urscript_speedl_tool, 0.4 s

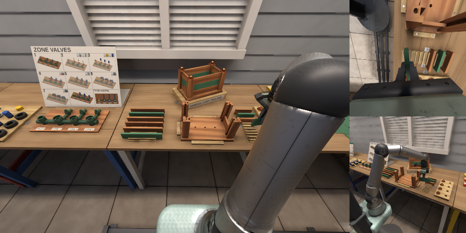R 431 463 444, 0 100 1, -18 0 98, 10. Base. Camera 1446, 0 71 71, 100 0 0

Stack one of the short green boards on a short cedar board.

speedl(in_tool([0.089, 0.070, -0.108, 0.00, 0.01, -1.16]), a=5)
rq_move(255)
set_base([0.000, 0.000, 0.000])
